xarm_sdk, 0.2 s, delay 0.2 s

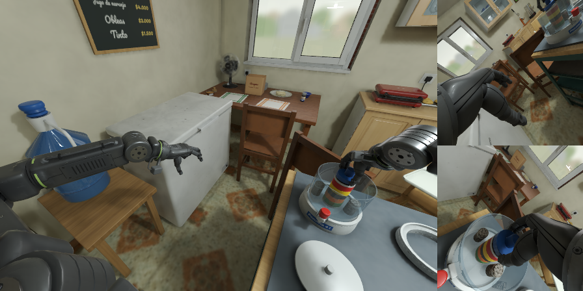R 632 -125 192, -1 0 -100, 97 26 -2, 46, tips 11 10 104, 20 69 105, 5 69 105, -8 34 53, -18 33 48. L 457 350 158, 28 -12 -95, -87 39 -30, 72, tips 12 3 104, 20 -81 105, 5 -82 105, -9 -34 55, -18 -33 50. Base. Head 30 35. Camera 129 45 557, 71 40 -58, 50 -87 0
right.set_servo_cartesian([631.9, -125.3, 192.2, -179.1, 0.1, 105.0])
right.set_gripper_position(490)
right.move_thumb(10.7, 9.8, 104.2)
right.move_index(19.6, 68.5, 105.0)
right.move_middle(5.3, 69.2, 104.9)
right.move_ring(-7.9, 33.7, 52.8)
right.move_little(-17.7, 32.8, 48.1)
left.set_servo_cartesian([457.4, 350.4, 158.5, -162.3, 0.0, -114.0])
left.set_gripper_position(760)
left.move_thumb(12.2, 3.2, 104.5)
left.move_index(20.5, -81.2, 105.4)
left.move_middle(5.3, -81.7, 105.3)
left.move_ring(-8.6, -33.7, 55.3)
left.move_little(-17.7, -32.9, 50.2)
base.move(0.0, 0.0, 0.0)
head.move(29.8, 35.4)

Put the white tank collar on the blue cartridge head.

right.set_servo_cartesian([633.1, -125.3, 191.7, -180.2, 0.1, 49.3])
right.set_gripper_position(330)
right.move_thumb(15.2, 33.1, 100.3)
right.move_index(18.6, 55.4, 103.9)
right.move_middle(5.2, 52.9, 102.0)
right.move_ring(-8.8, 33.8, 49.7)
right.move_little(-17.3, 32.8, 45.5)
left.set_servo_cartesian([457.5, 350.6, 158.6, -162.2, 0.0, -114.0])
left.move_thumb(12.2, 3.1, 104.5)
left.move_index(20.4, -81.4, 105.3)
left.move_middle(5.3, -82.4, 105.3)
left.move_ring(-8.7, -33.8, 54.5)
left.move_little(-18.2, -32.9, 50.4)
head.move(29.7, 35.4)
